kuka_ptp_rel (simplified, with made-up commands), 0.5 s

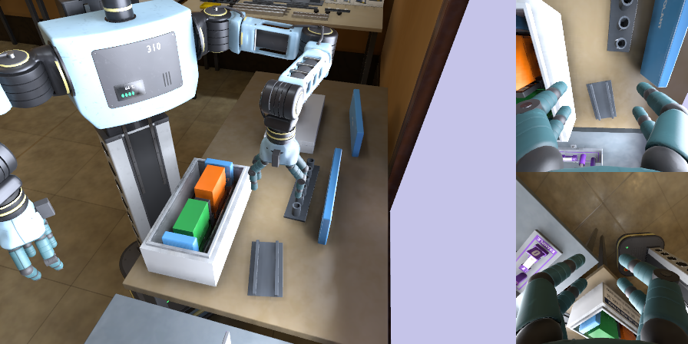R joints 81 88 -78 127 91 -92 -137, 363 -339 190, 0 0 -100, -100 6 0, 41, tips 19 -29 131, 19 29 131, -19 29 131, -19 -29 131. L joints 85 42 -85 105 -93 92 101, 460 142 175, 0 -1 -100, 78 62 0, 87, tips 18 51 131, 19 -52 131, -19 -51 131, -19 51 131. Torso joints 709. Base. Camera 901 -250 735, -60 45 -66, 60 80 0

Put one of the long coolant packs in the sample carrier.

R: PTP_REL {A1 -0.01, A2 -0.04, A3 -0.01, A4 -0.05, A5 -0.01, A6 0.00, A7 -0.01}
L: PTP_REL {A1 -1.67, A2 15.22, A3 1.40, A4 -2.45, A5 -0.28, A6 -1.26, A7 -18.09}
L: GRIP(86.8)
